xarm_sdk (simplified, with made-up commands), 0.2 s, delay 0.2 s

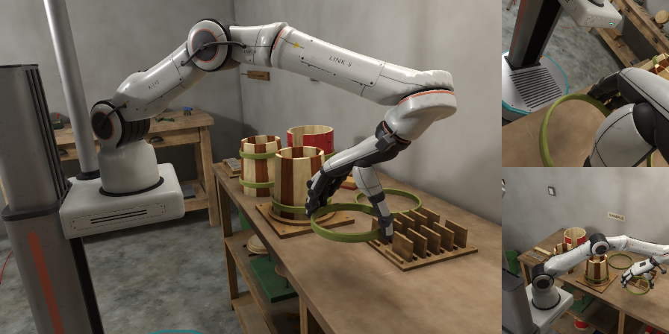R 496 -383 143, 0 0 -100, -48 88 0, 136, tips 21 -20 172, 30 155 173, 5 157 173, -18 152 171, -40 149 145. Base. Camera 126 -1004 494, 25 92 -30, 96 -29 -8
arm.set_servo_cartesian([495.6, -383.3, 142.6, 179.8, 0.0, -151.2])
arm.set_gripper_position(850)
arm.move_thumb(21.3, -20.4, 172.4)
arm.move_index(30.3, 155.2, 173.3)
arm.move_middle(5.3, 157.0, 173.3)
arm.move_ring(-18.1, 152.5, 171.3)
arm.move_little(-39.5, 148.7, 144.8)
base.move(0.0, 0.0, 0.0)

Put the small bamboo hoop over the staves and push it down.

arm.set_servo_cartesian([505.8, -301.9, 204.8, 179.4, -0.2, -140.9])
arm.move_thumb(19.1, -6.6, 175.6)
arm.move_index(29.1, 143.8, 176.8)
arm.move_middle(5.5, 150.2, 174.1)
arm.move_ring(-17.7, 147.9, 172.4)
arm.move_little(-39.6, 148.7, 144.9)
